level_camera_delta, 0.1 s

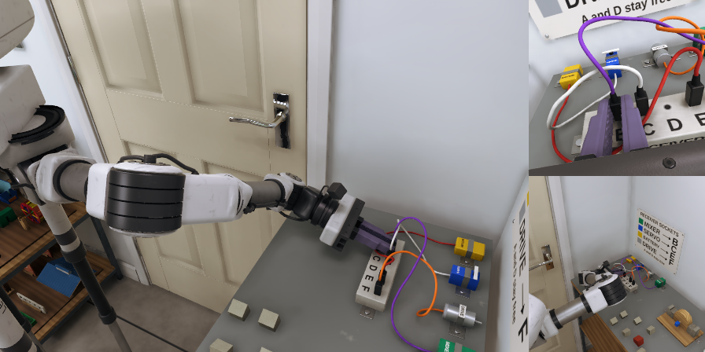R 205 562 531, 85 30 -43, -46 1 -89, 11. Base. Camera 608, -4 59 81, 100 6 0

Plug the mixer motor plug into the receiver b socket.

R500498500500500499515 B500500500
